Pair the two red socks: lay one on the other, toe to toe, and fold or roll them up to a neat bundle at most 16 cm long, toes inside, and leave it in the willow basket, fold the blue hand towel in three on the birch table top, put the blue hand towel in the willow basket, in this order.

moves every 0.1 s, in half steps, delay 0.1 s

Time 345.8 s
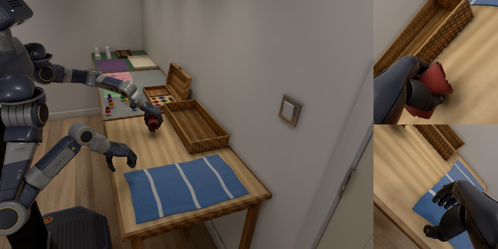C531 R441664443504600503581495558050t515514624i521579625m504580625r488580621l472581609e379652370 L462667530501600501401501488019t516470624i521435625m504436625r487440622l472438609e374621577

L497464498
L498482499
Lt500499500
hold
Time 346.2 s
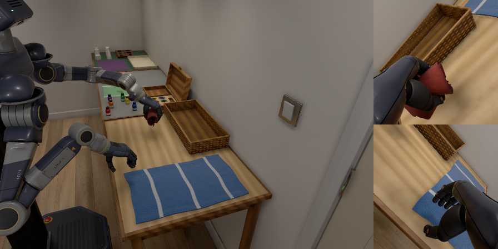C531 R441664443504600503581495558050t515514624i521579625m504580625r488580621l472581609e379652370 L462659529501600501401501488020t515471624i521435625m504436625r487440621l472439609e375617578

hold
hold
L497498500r500501500
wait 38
L504486508500494497500
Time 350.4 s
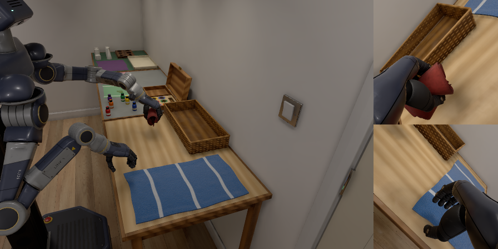C531 R441664443504600503581495558050t515514624i521579625m504580625r488580621l472581609e379652370 L462659530501600501401501488021t516471625i521435625m504436625r487441622l472439609e375617578

L510470517500488497500
L519448532502482494500
L528432543503476492500e515464504
L537432555503476490500e516462502
